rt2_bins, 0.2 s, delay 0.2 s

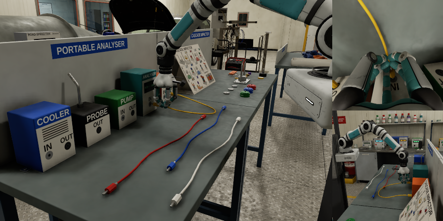R 602 -373 53, 2 -1 -100, 99 11 2, 8, tips 0 -11 145, 14 -4 146, 6 11 145, -9 7 145, -3 -1 140. Base. Camera 404 775 419, 16 -93 -32, -99 -17 0

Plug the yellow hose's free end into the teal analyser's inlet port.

0 131 127 127 128 128 128 255 128 128 128 128 128 128 128 128 128 128 128 128 128 128 128 128 128 128
